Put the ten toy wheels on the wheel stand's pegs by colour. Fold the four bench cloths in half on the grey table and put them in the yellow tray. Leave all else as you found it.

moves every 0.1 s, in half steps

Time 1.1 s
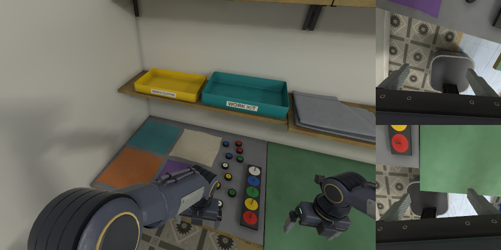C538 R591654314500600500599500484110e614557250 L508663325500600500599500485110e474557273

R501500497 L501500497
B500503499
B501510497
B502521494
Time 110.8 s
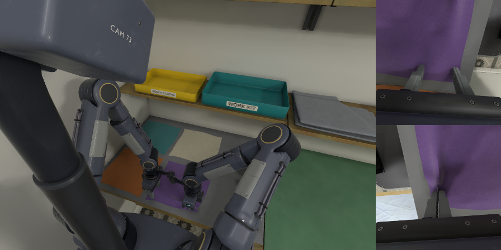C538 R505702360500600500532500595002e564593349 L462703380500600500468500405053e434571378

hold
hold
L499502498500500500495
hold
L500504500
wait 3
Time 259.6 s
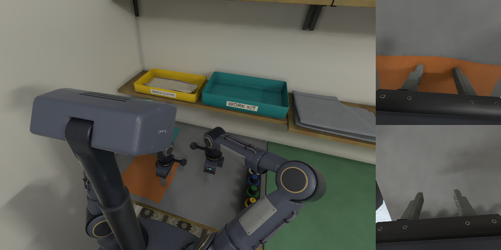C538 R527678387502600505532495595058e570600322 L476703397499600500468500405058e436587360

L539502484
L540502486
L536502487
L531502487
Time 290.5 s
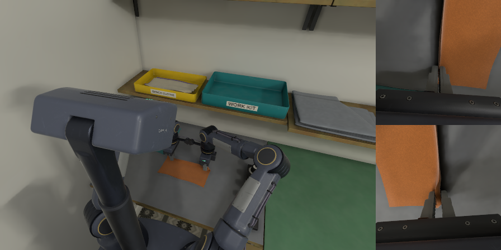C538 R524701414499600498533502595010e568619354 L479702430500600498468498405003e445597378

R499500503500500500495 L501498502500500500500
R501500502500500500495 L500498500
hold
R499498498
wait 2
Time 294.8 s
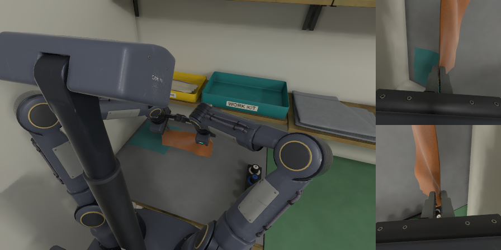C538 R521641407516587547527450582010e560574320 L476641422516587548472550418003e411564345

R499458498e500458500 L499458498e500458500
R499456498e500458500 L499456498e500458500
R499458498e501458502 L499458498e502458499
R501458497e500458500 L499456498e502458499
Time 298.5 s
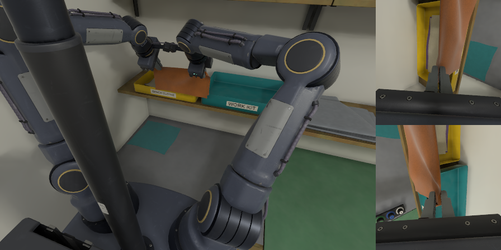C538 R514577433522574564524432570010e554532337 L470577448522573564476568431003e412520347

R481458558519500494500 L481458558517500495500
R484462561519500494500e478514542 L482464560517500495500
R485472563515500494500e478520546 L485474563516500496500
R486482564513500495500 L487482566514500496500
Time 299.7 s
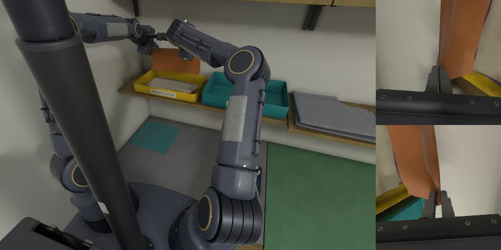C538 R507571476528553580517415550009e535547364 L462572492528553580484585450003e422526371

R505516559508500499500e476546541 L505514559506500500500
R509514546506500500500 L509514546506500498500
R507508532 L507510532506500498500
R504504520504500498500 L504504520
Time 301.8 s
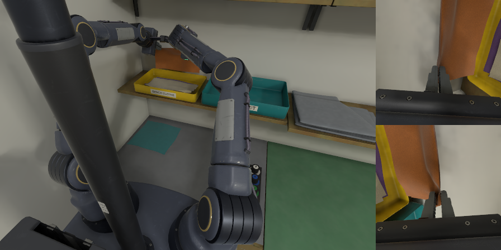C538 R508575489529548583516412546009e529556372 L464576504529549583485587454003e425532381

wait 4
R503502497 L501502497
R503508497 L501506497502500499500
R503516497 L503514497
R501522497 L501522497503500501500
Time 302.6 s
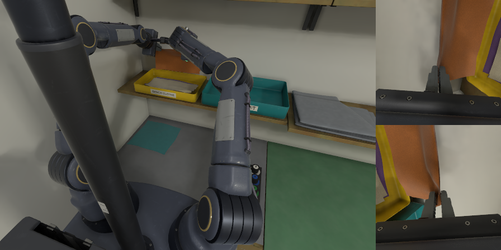C538 R508577489529548583516412546009e530556372 L464577504529548583485588454003e425533381

R501528497 L501530497
R501532497 L501534497500500500500
R501534497498500501500 L501534497498500501500
R500536494494498502500 L500534494494500502500
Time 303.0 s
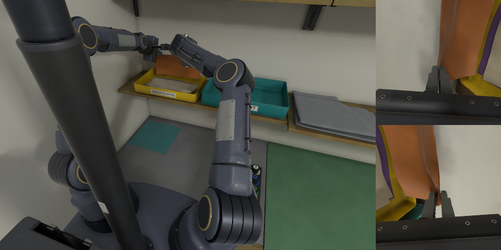C538 R508584489528549583516413546009e531557372 L464585504528548583484588454003e425534383

R498534486491500504500 L498532484489500505500
R494530476485500506500 L494530476484500504500
R492526471483500507500 L493526473484500504500e509496496
R491528469483500505500 L492526471485500506500
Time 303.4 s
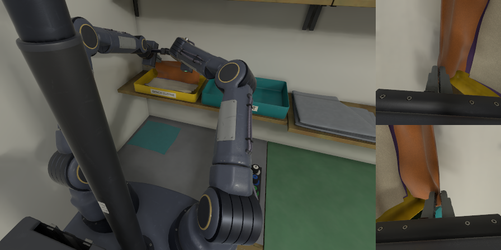C538 R507591485526557578519418554009e533558372 L462592501527557578482582446003e426534383

R491528469484500504500 L493526468485500506500
R491526469485500506500e512508502 L491526469484500504500
R491524469485500506500 L489524470484500504500
R493524468484500504500 L489524470485500506500
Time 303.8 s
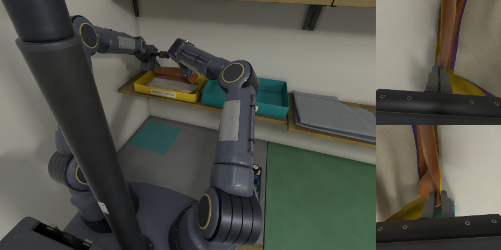C538 R505597480524566571522425563010e535558372 L461597495525566571479575437003e426532381

R491524467486500504500 L491524467485500506500
R491522467487500505500 L491522467487500505500
R492520466485500506500 L491520467487500505500
R492520464485500506500 L492520464485500506500
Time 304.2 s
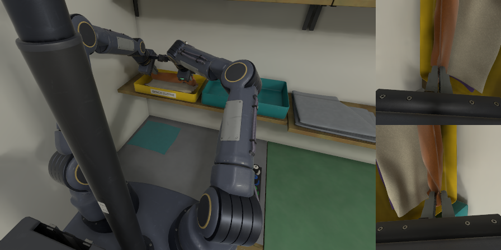C538 R503602473521574564524433570010e536557372 L458603488522574564476568430003e426531380

R490520465486500504500 L490520465484500504500
R490520465486500504500 L490518465486500504500
R490520465487500505500 L490520465487500505500
R490518465487500505500 L491518467487500505500
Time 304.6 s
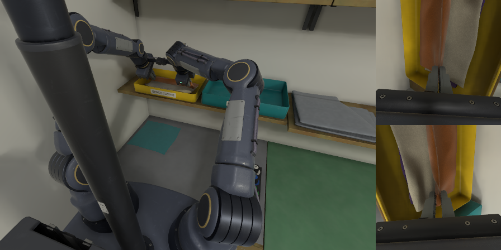C538 R501607466519581556526441576010e538557371 L456607481519581556474559424003e425530378

R491516467486500504500 L491516469489500505500
R493514473488500503500 L491512473491500504500
R493510479493500503500 L493508479493500503500
R498506484e508508503 L498506484494500502500
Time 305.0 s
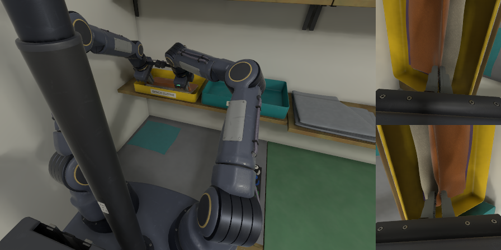C538 R499610461517585549527448581010e538557371 L454610476517585550472553420003e425530377

R501502491498500501500e506508504
L500500496
hold
hold
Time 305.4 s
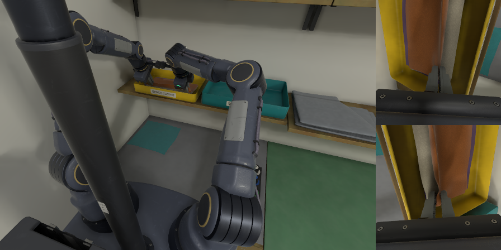C538 R499611460516586548528449581010e539557371 L454611475517586549472552419003e425529377

hold
R500498494 L500498496
R499498492500500500510 L499498492498498501512
R497500488500500500504 L497498488
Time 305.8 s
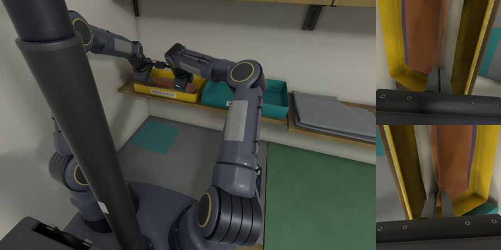C538 R498611459516586548528449581010e539557371 L454611475516586549473551419003e425529376

R497500488496500502508 L497500488496500502516
R499498492494500502500 L499498492494500502500
R500498496493500503500 L500496496490500502500
R500498496487500505500 L502496495486500504500
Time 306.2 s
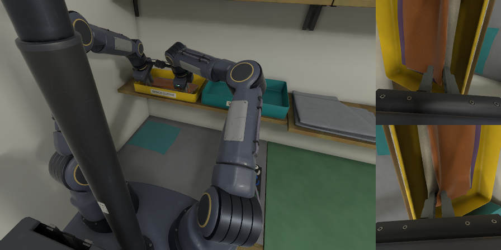C538 R498611458515588544528453584015e539557371 L453611474515589543472546416019e425529377

R499498492483500507500 L499500492485500506500
R497500488483500505500 L498500490483500507500
R499500487483500505500 L497500488483500505500
R497500488485500506500 L499498487483500505500
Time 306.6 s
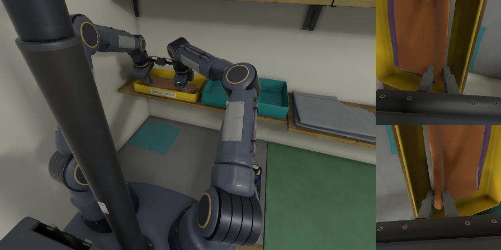C538 R497611456511594532530466589018e537560373 L453611472511594532470534411019e427531380

R498498490487500505500 L500498489487500505500
R499494492491500504500 L499494492491500504500
R500488494494500502500 L500488494494500502500
R500482496 L500482496
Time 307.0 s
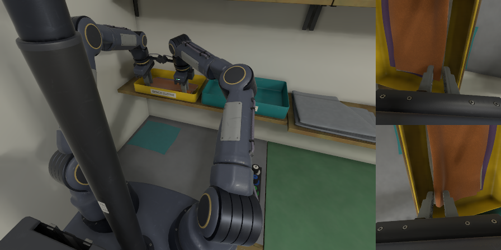C538 R497610456508596527531472591018e535561374 L453610471509596526470528409019e429533382

R501478497 L501478497
R503474497502500499500 L501474497502500499500
R503472497504500498500 L501472497504500498500
R501472497506500498500 L501470497
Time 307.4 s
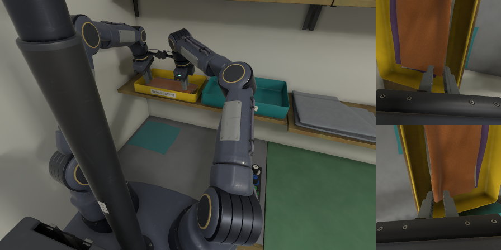C538 R497605455509596528531471590018e534559373 L452605471510596528470529409019e428532380

R501474497 L501472497504500498500
R501482497 L501482497
hold
hold
hold
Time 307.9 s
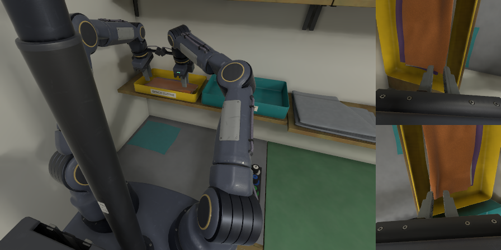C538 R497602456509595529531469590018e533558373 L452602471510595529470530410019e427531379

hold
R501496487 L499496492
R501492476 L498494486
R501486461 L498490475501500502500
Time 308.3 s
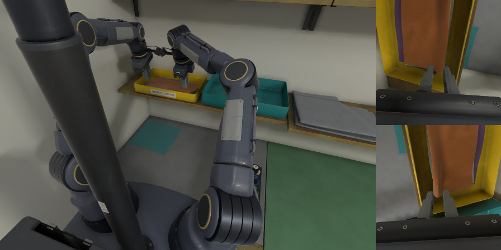C538 R497601453510595529531469590018e535557372 L452601469510595529470530410019e427530378

R502482447e533478480 L497488467
R510480435497502499500e542476471 L496484458501500502500
R517484428496502500540 L495484457499500503522
R526490426494500502500 L498486453499500503500
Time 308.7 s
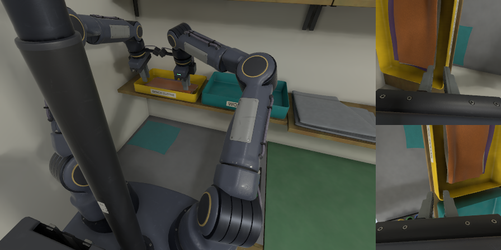C538 R499598439510596528531471590018e543550365 L451599461508595529469530410019e424526371

R534496427493500503500 L497492451499500503500
R542498428493500503500 L498494449497500503500
R542500430493500503500 L496498450495500504500e495490472
R541504433493500503500 L499502451493500505500
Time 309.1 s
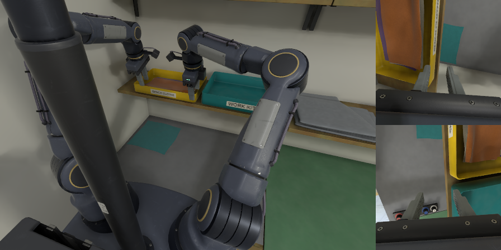C538 R508598425508597523532475592058e555545355 L450598451506596527469527409038e421523364

R544508434492500501500 L501506450493500503500
R543512437492500501500 L500510452493500503500
R542516435491500504500e543492452 L500516454493500503500
R542520435491500504500e541494453 L500524459493500503500
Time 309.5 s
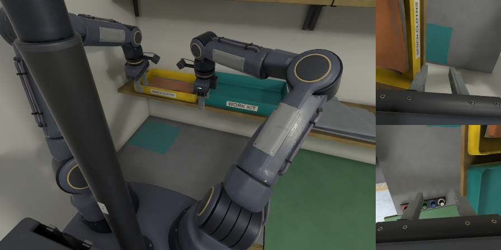C538 R517601411506598518532481593058e564542343 L450601442504598522468522408041e419522360

R544522438490500502500e536494450 L500530463492500501500
R543524437490500502500e530492448 L499536466490500502500
R541524437491500504500 L498538470492500501500
R542524439493500503500 L498540475491500499500
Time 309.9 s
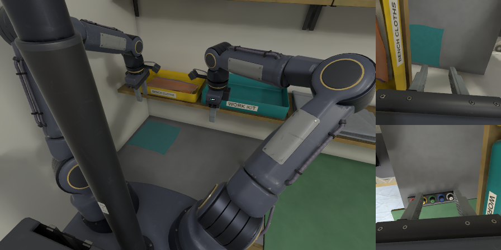C538 R526606398504599511532488594058e571540331 L450609435503599515468515407041e418522359

R540524440492500501500 L499540477491500499500
R536522446492500501500 L498538479492500501500
R532520452493500503500 L498532484494500500500
R524514464494500502500 L499522487
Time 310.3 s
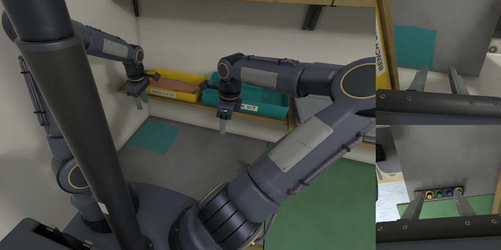C538 R534611388502600506533493594058e574537320 L450617431503600510468510406041e420522362

R515508474 L500514489497502499500
hold
hold
R499500498
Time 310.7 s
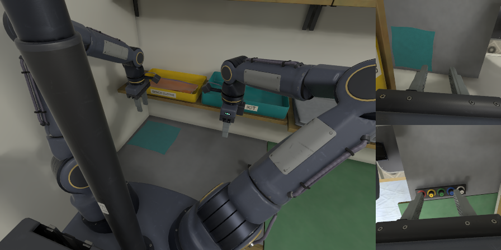C538 R535612386502600506532494594058e574536317 L450618431503600509467509406041e420523362

hold
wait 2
R497498499 L497500499
hold
L497500499
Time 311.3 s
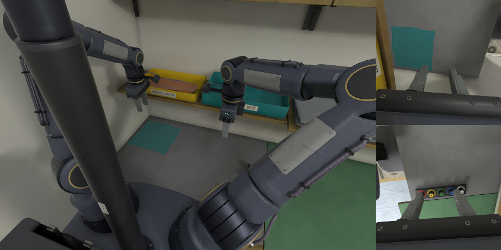C538 R535612386502600506532494594058e574536317 L450618431503600509467509406041e420523362

hold
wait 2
R499504498e507512506 L499504498
R499512498e507520506 L499512498e504514500
R499522498e502526504 L499522498e504524500
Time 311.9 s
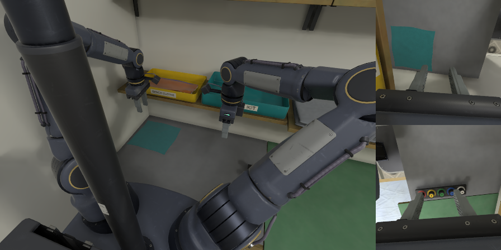C538 R535613386502600505533494594058e575538318 L450620431503600509467509406041e420524362

R499530498e499532503 L499530498e503532501
R499536498500500500500e501538502 L499536498e501538502
R499546498e502544504 L499546498e502544504
R499550498e502546506 L499550498e504544505
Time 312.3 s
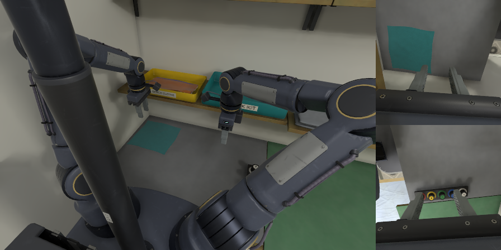C538 R535622386502600505533494594058e575546318 L450628431503600509467509406041e421532363

R499548498e502546504 L498548496e503544503
R499542498e501544502 L499542498e501544502
R499538498e500542500 L499538498e500542500
R499540498e500542500 L499538498e501542502
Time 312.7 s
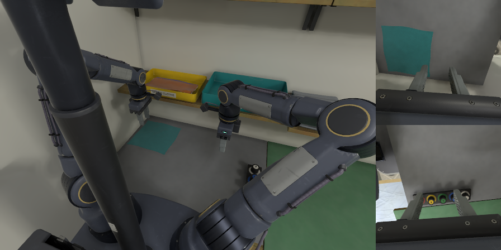C538 R535632386502600505532494594058e575556318 L450638431503600509467509406041e421541363

R499540498e501542502 L499540498e501542502
R499544498e501544502 L499544498e502544504
R499540498e500542500 L499540498e501542502
R499540498e501542502 L499540498e501542502
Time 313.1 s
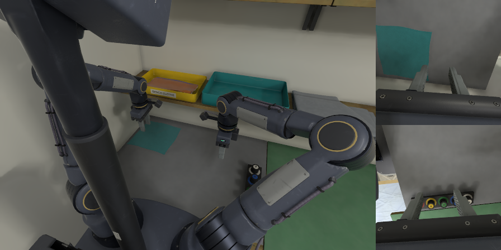C538 R535641386502600505533494594058e575565318 L450647431503600509467509406041e421550363

R499538498e501542502 L499538498e501542502
R499538498e500542500 L499538498e503542501
R499540498e500542500 L499540498e503542501
R499538498e500542500 L499538498e501542502
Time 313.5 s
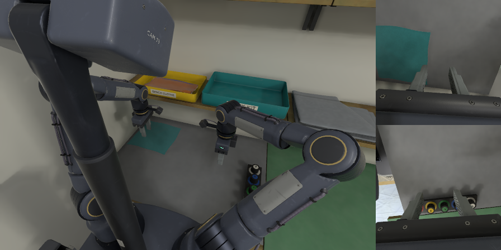C538 R535650386502600505533494594058e575574318 L450656431503600509467509406041e421559363

R499540498e501544502 L499540498e501544502
R499540498e501544502 L499540498e501544502
R499542498e501542502 L499542498e501542502
R499540498e500542500 L499540498e501542502
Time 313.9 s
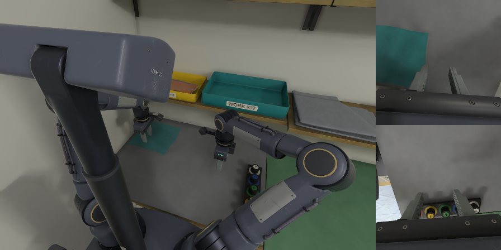C538 R535659386502600505533494594058e575583318 L450665431503600509467509406041e421568363

R499540498e500542500 L499540498e501542502
R499540498e501542502 L499540498e501542502
R499540498e501542502 L499540498e501542502
R499540498e501542502 L499540498e503542501
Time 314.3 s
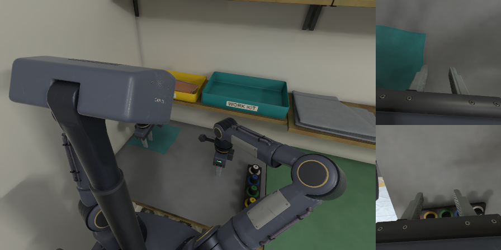C538 R535668386502600505533494594058e575592318 L450674431503600509467509406041e421577363

R499538498e500542500 L499538498e503542501
R499536498e500542500 L499536498e500542500
R499530498e499540498 L499530498e497542497
R499522498e499530498 L499520498e497532499
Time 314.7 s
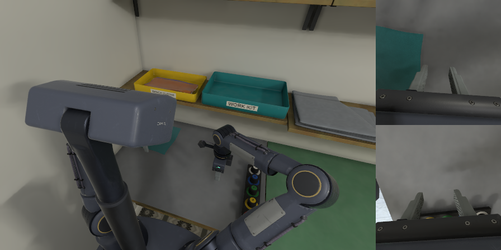C538 R535676386502600505533494594058e575600318 L450682431503600509467509406041e420586363

R499512498e500516500 L499510498e500516500
Le503504501
hold
hold
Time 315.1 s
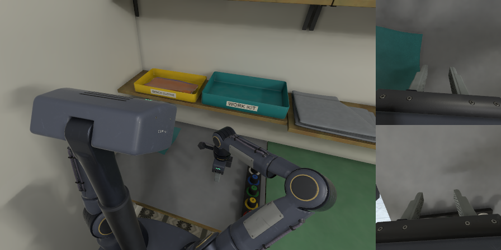C538 R535677386502600505533494594058e574602318 L450683431503600509467509406041e420588362

L502504504
L504508509
L507514517
L507518523
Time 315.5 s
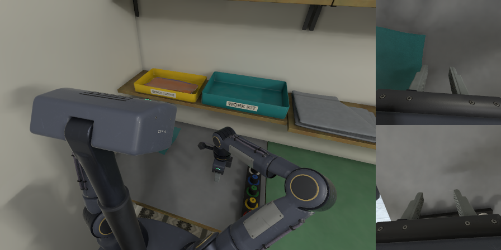C538 R535677386502600505533494594058e574602318 L451685434503600509467509406041e422588365

L510524528
L512526534500498500500
L512528534
L513528536
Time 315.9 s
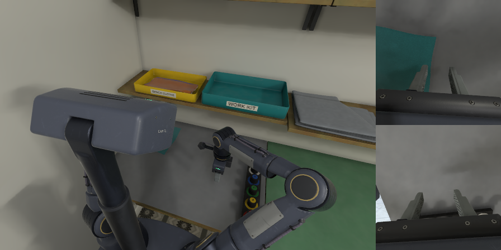C538 R535677386502600505533494594058e574602318 L453691441503600508468509406041e428592372

L513528536
L512526534500500500500
L510526535496500502500
L512524534493500503500
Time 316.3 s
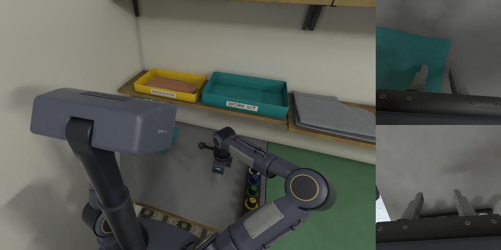C538 R535677386502600505533494594058e574602318 L456697449502600506468506405041e433597381

L511524530491500504500
L507522523491500504500
R499498498 L503518512494500502500
L502512504498500501500
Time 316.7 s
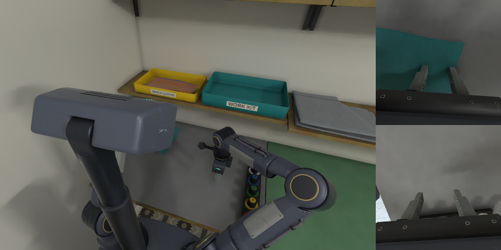C538 R535677386502600505533494594058e574602318 L458702453499600500468500405041e437603388

L499506498
L499502498
L499498498500500500500
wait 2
L499502498
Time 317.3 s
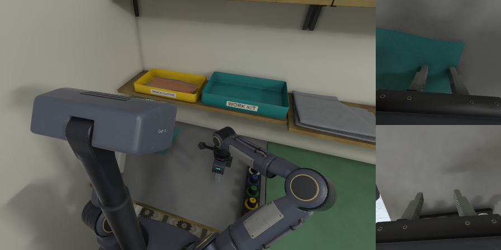C538 R535677386502600505533494594058e574602318 L458702453499600500468500405041e437604389

hold
L499502498
L500504500
hold
L499502498
L501502493
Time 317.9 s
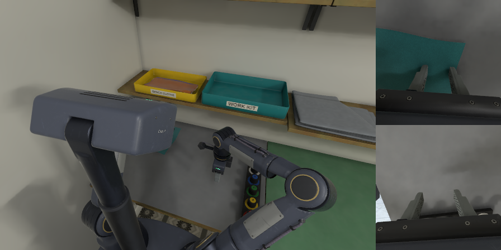C538 R535677386502600505533494594058e574602318 L458703453499600500468500405041e437604389

L503502486
L507502475
L510502468
L513502460
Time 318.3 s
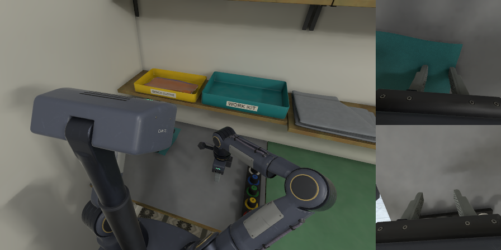C538 R535677386502600505533494594058e574602318 L459703450499600500468500405040e437602386

L515502453
L514502451
L516502450
L516502450
